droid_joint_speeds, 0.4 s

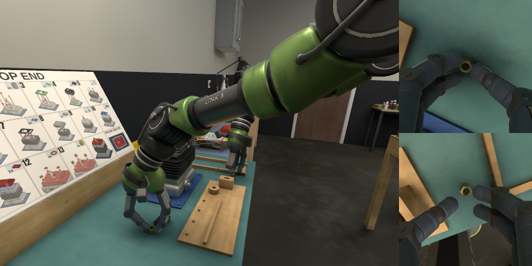R joints 1 -12 85 35 -68 86, 371 -186 41, 3 -12 -99, -19 -98 11, 15, tips 0 -17 146, 12 16 147, -12 15 146. L joints -18 9 57 -35 -48 -116, 492 131 19, -12 -1 -99, 88 47 -11, 7, tips 0 13 146, 12 -12 148, -12 -11 146. Torso joints 844. Base. Camera 252 468 354, 35 -90 -27, -93 -37 4

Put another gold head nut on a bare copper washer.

[0.00, 0.00, 0.00, 0.00, 0.00, 0.00, 0.88, 0.000, 0.000, 0.000, 0.000, 0.000, 0.000, 0.000, 0.000, 0.000, 0.00, 0.00, 0.00, 0.00, 0.00, 0.00, 1.00, 0.000, -0.014, -0.005, 0.000, 0.008, -0.003, 0.000, 0.006, -0.002, 0.000, 0.000, 0.000, 0.000]
